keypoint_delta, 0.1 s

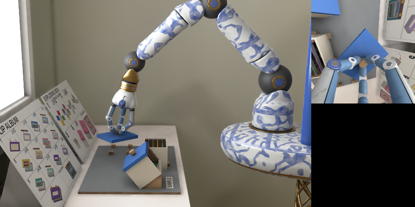R -133 388 1376, -24 97 0, -82 -20 54, 14, tips 0 -15 146, 12 7 146, -14 8 146. Base. Camera 528, 0 21 98, 100 -1 0

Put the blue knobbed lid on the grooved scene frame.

R518491514492497499511502478t500513493i480490487m520489488
